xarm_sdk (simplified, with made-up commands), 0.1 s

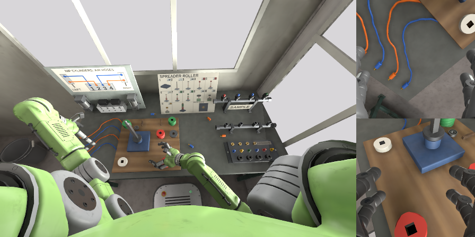R 320 98 119, 38 76 -53, 89 -45 0, 88, tips 19 -52 147, 18 52 147, -18 52 147, -18 -52 147. L 406 471 222, 4 -5 -100, -75 -66 0, 126, tips 18 74 147, 18 -74 147, -18 -74 147, -18 74 147. Base. Camera 100 -4 840, 53 -4 -85, -7 -100 0
right.set_servo_cartesian([319.7, 98.3, 119.2, -179.6, -57.7, 62.9])
right.set_gripper_position(593)
right.move_thumb(18.7, -52.3, 146.8)
right.move_index(18.4, 51.7, 146.8)
right.move_middle(-18.4, 51.9, 146.8)
right.move_ring(-18.4, -52.3, 146.8)
left.set_servo_cartesian([406.3, 470.7, 221.8, 180.0, -3.6, -48.8])
left.set_gripper_position(850)
left.move_thumb(18.4, 74.0, 146.6)
left.move_index(18.4, -74.1, 146.5)
left.move_middle(-18.4, -74.1, 146.5)
left.move_ring(-18.4, 74.1, 146.5)
base.move(0.0, 0.0, 0.0)

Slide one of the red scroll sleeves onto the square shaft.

right.set_servo_cartesian([295.4, 73.3, 114.0, -179.9, -56.6, 67.7])
right.set_gripper_position(596)
right.move_thumb(18.7, -52.5, 146.8)
right.move_index(18.4, 52.0, 146.7)
right.move_middle(-18.4, 52.3, 146.8)
right.move_ring(-18.4, -52.5, 146.8)
left.set_servo_cartesian([406.3, 471.1, 221.8, 180.0, -3.6, -48.8])
base.move(-0.1, 0.0, 0.0)
